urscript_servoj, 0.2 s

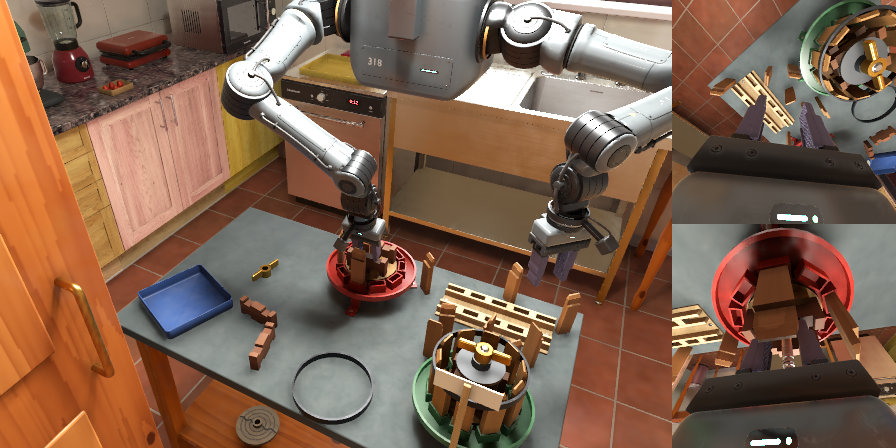R joints 76 3 -121 97 -60 0 2, 249 5 941, -30 -1 -95, 3 -100 0, 38. L joints 45 84 -56 123 -83 -9 -8, 330 420 1101, 0 0 -100, 71 -71 0, 48. Torso joints 773. Base. Camera 1162 419 1731, -71 -40 -58, -49 87 0
servoj([1.3221, 0.0527, -2.1081, 1.7005, -1.0425, -0.0047, 0.0313]) # right
rq_move(153) # right
servoj([0.7933, 1.4598, -0.9805, 2.1391, -1.4540, -0.1628, -0.1429]) # left
rq_move(125) # left
set_torso([0.773])
set_base([0.000, 0.000, 0.0000])

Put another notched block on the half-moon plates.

rq_move(125) # right
